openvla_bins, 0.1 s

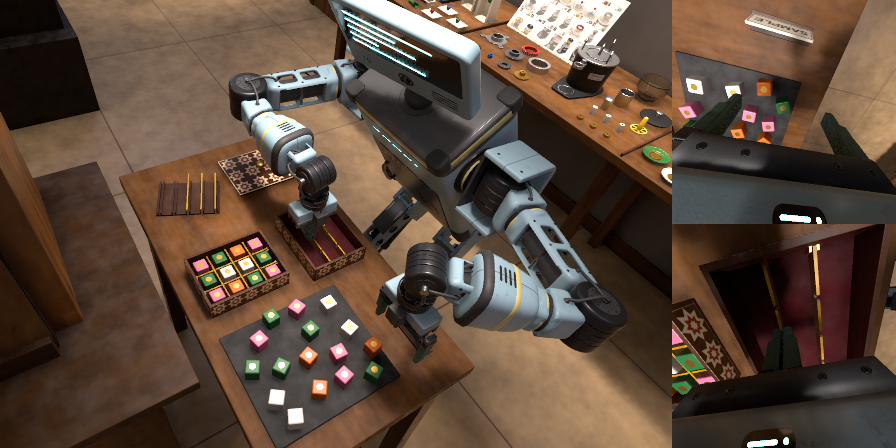R -66 27 1223, -10 66 74, 83 -35 43, 2. L 125 214 940, -11 66 74, 55 66 -51, 110. Base. Camera 968, 11 -66 -74

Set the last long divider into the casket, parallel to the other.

128 129 129 128 128 128 0 128 128 128 128 128 128 255 128 128 128
